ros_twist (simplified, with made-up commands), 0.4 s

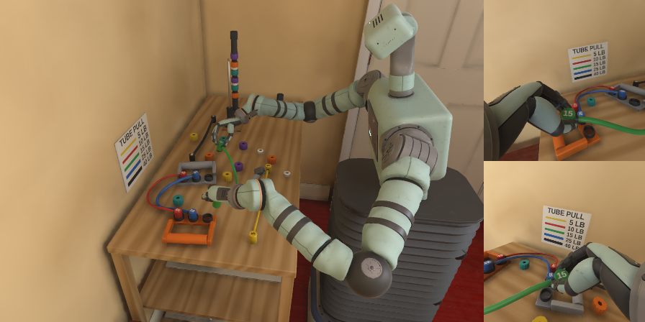R 633 -76 153, 14 62 -77, 98 0 18, 17, tips 12 22 105, 19 50 106, 3 54 105. L 566 246 159, 23 -59 -77, -97 -13 -19, 18, tips 12 -22 104, 17 -52 105, 4 -54 105. Base. Camera 362 967 773, 15 -82 -55, -98 -17 -1

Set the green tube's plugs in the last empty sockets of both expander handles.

right_twist: {linear: {x: 0.081, y: 0.053, z: -0.130}, angular: {x: 0.00, y: -0.07, z: 0.16}}
right_gripper: {position: 0.002}
right_thumb: {thumb_x: 0.000, thumb_y: 0.000, thumb_z: 0.000}
right_index: {index_x: 0.000, index_y: 0.000, index_z: 0.000}
right_middle: {middle_x: 0.000, middle_y: 0.000, middle_z: 0.000}
left_twist: {linear: {x: 0.090, y: -0.088, z: -0.142}, angular: {x: 0.02, y: -0.04, z: -0.11}}
left_gripper: {position: 0.003}
left_thumb: {thumb_x: 0.000, thumb_y: 0.000, thumb_z: 0.000}
left_index: {index_x: 0.000, index_y: 0.000, index_z: 0.000}
left_middle: {middle_x: 0.000, middle_y: 0.000, middle_z: 0.000}
cmd_vel: {linear: {x: 0.000, y: 0.000}, angular: {z: 0.000}}
